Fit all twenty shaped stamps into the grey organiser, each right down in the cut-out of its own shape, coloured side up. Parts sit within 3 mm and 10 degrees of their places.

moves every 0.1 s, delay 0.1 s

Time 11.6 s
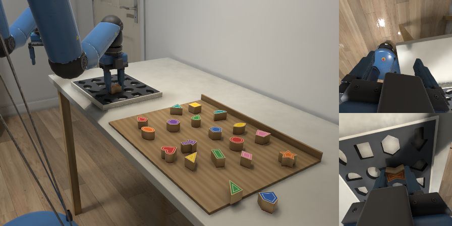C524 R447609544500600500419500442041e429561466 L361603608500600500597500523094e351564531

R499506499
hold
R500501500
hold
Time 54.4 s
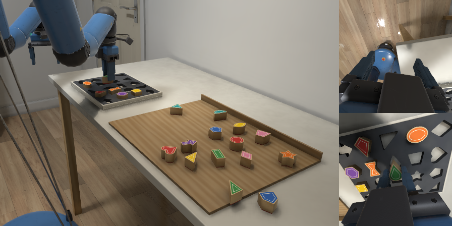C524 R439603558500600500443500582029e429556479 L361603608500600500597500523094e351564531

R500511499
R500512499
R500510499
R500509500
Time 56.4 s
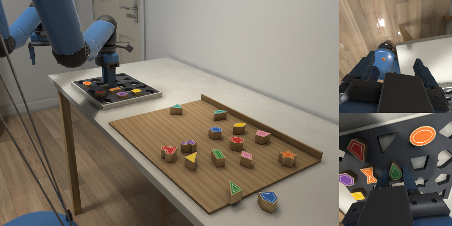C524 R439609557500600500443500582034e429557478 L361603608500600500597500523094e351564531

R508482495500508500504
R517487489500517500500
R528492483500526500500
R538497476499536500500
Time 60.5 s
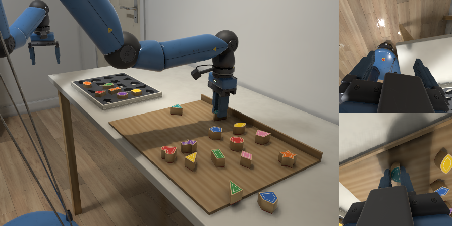C524 R539612495500600500538500407023e467552460 L361603608500600500597500523094e351564531

R499482501
R497476502500497500500
R494476505500492500500
R488482511500483500500
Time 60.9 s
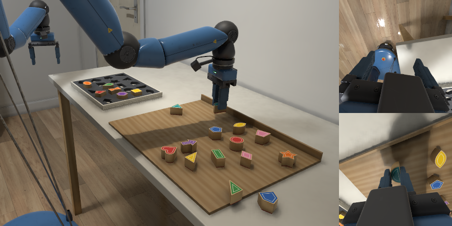C524 R539604495500600501541500409023e467552461 L361603608500600500597500523094e351564531

R481491518499474500500
R474497525499464500500
R470499530500456501500
R467500532500454501500
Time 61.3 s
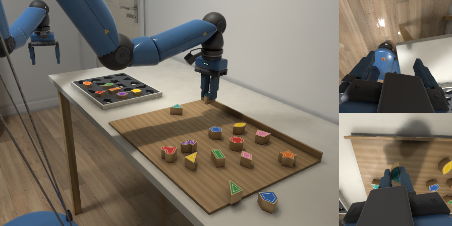C524 R529600504500600500577500437023e462553463 L361603608500600500597500523094e351564531

R466500532500454500500
R467499532500453500500
R468500532500453500500
R467500532500453501500
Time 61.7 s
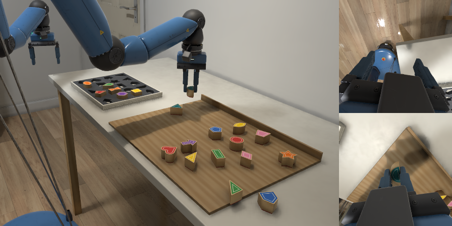C524 R515600519500600499600500503023e456555467 L361603608500600500597500523094e351564531

R467500532500453501500
R467500533501453500500
R467500532501453500500
R467499532500453501500
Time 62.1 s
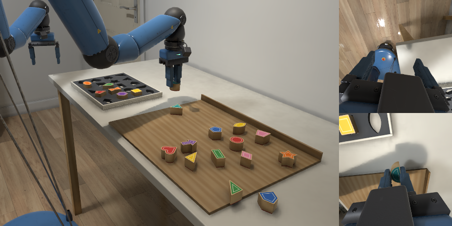C524 R500600533500600500573500568023e451555472 L361603608500600500597500523094e351564531

R468499532500453501500
R467500532500453500500
R468500532501454500500
R469499531501456500500
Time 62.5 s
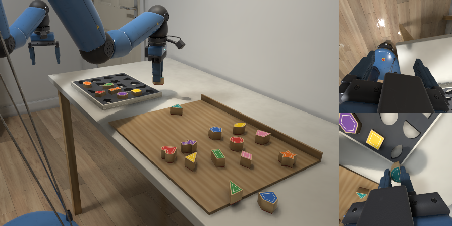C524 R485600547500600499510501600023e446554478 L361603608500600500597500523094e351564531

R471499528500459500500
R476502523500466500500
R482505517500474501500
R488506511501483501500
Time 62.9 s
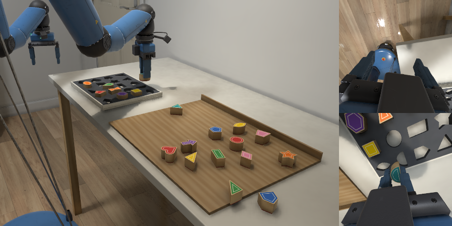C524 R474601559500600499454501589023e443551485 L361603608500600500597500523094e351564531

R493506507501490500500
R497504503500495500500
R499502501
hold
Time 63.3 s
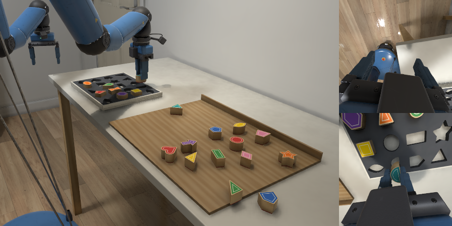C524 R471603561500600499442501582023e442550488 L361603608500600500597500523094e351564531

hold
hold
R500505500
R499511499501500500500
R499512499
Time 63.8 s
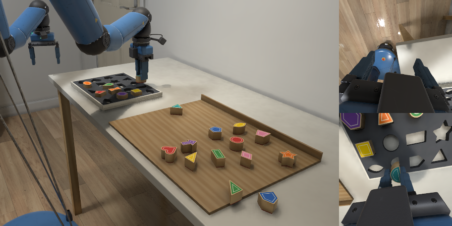C524 R471604562500600500442500582023e442550487 L361603608500600500597500523094e351564531

R500510499
R500509500
R500509500
R500507500
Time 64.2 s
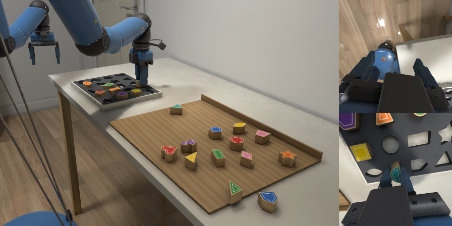C524 R471609561500600500442500582023e442550487 L361603608500600500597500523094e351564531

R500505500
R500503500
hold
hold
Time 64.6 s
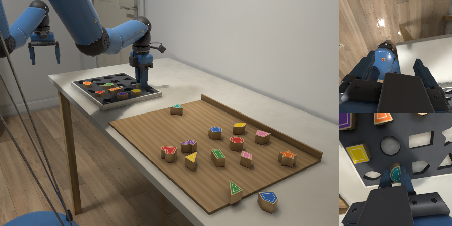C524 R471612561500600500442500582023e442550487 L361603608500600500597500523094e351564531

R500500500500500500505
hold
hold
hold
hold
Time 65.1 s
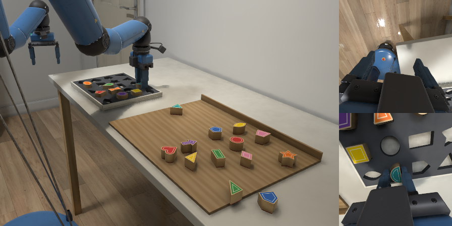C524 R471612561500600500442500582028e442550487 L361603608500600500597500523094e351564531

hold
R500490499
R500481499
R501480496500502500500
R502483490499506500524
